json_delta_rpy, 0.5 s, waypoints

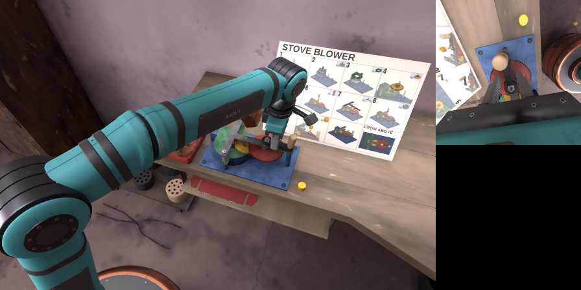R 741 -133 915, 0 0 -100, -96 -29 0, 34. Camera 235 -382 1583, 45 44 -77, 63 -78 -7

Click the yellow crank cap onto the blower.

{"arm": {"position": {"x": -72.3, "y": -30.4, "z": 18.5}, "rotation": {"roll": 0.2, "pitch": -0.4, "yaw": 11.9}, "grip": 0.36}}
